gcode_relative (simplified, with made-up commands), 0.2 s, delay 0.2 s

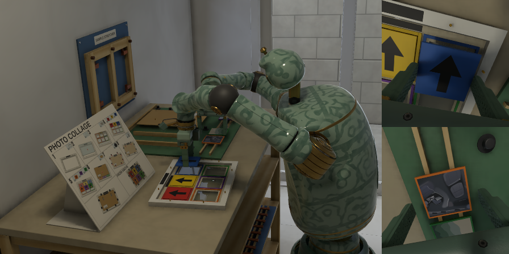R 437 -335 62, 0 0 -100, 98 -22 0, 94. L 524 -76 56, 0 0 -100, -15 -99 0, 79. Base. Camera 384 1579 791, 7 -94 -35, -100 -5 -6

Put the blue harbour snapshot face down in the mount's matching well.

T1 G91 G1 X-0.2 Y-0.5 Z0.3
T2 G91 G1 X0.2 Y0.0 Z-0.6 A0.0 B0.0 C0.0 S73.0
